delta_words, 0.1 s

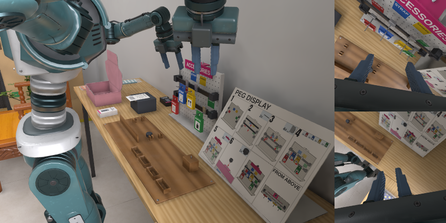R 79 134 544, 11 91 40, 96 1 -28, 22. L 28 268 1120, 26 95 15, 75 -10 -65, 66. Base. Camera 574, 0 39 92, 100 0 0

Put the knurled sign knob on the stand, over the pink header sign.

R right 0 L left 44 down 27 near 24 tipnear 5 ccw 12 tipleft 2 close 4 B500500500
